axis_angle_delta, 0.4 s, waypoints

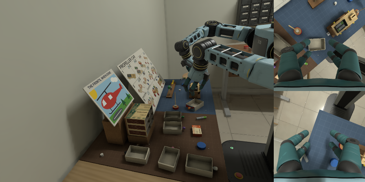R 412 -149 52, -38 -14 -91, -36 93 1, 52, tips 19 -34 131, 19 34 131, -19 34 131, -19 -34 131. L 414 211 109, 16 -38 -91, -61 -77 21, 45, tips 19 31 131, 19 -30 131, -19 -30 131, -19 31 131. Base. Camera 405 947 450, 35 -84 -41, -94 -32 -14

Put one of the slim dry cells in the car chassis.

right position: 2.7 -0.7 0.7; rotation: 0.24 -0.29 0.93 41.9; gripper: 5.2; thumb: 0.0 0.0 0.0; index: 0.0 0.0 0.0; middle: 0.0 -0.1 0.0; ring: 0.0 0.1 0.0
left position: -0.1 0.0 0.0; thumb: 0.0 0.0 0.0; index: 0.0 0.0 0.0; middle: 0.0 0.0 0.0; ring: 0.0 0.0 0.0
base: 0.0 0.0 0.0
